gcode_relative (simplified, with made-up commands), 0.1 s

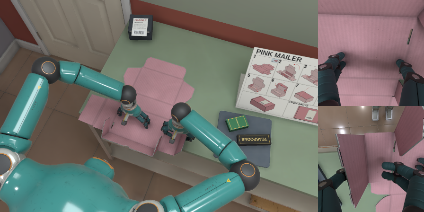R 439 -199 52, -1 1 -100, 2 100 1, 51, tips 0 -39 136, 12 30 131, -12 30 131. L 459 18 18, 1 0 -100, 3 100 0, 120, tips 0 69 146, 12 -68 147, -12 -68 147. Base. Camera 10 -302 1232, 41 17 -90, 35 -94 -2

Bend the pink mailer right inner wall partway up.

T1 G91 G1 X10.6 Y-3.2 Z1.4 A1.8 B-0.2 C0.0 S47.8
T2 G91 G1 X0.0 Y0.0 Z0.0 A0.0 B0.0 C0.0 S105.0
